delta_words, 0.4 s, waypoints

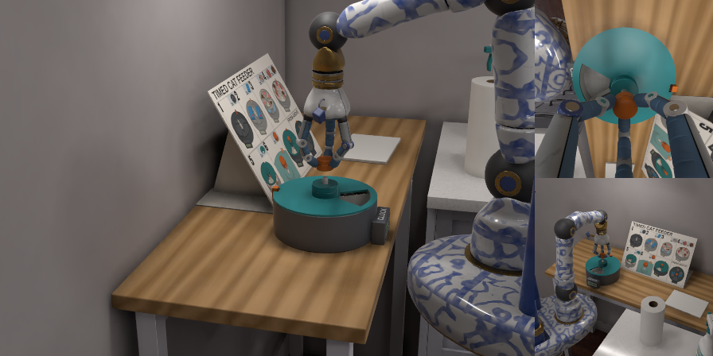R 109 484 1373, -1 100 0, -72 -1 69, 26, tips 0 -20 145, 19 12 146, -18 11 146. Base. Camera 641, -1 36 93, 100 2 0

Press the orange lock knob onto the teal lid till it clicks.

R right 1 down 18 cw 1 open 7t500536474i457474457m543474457 B500500500
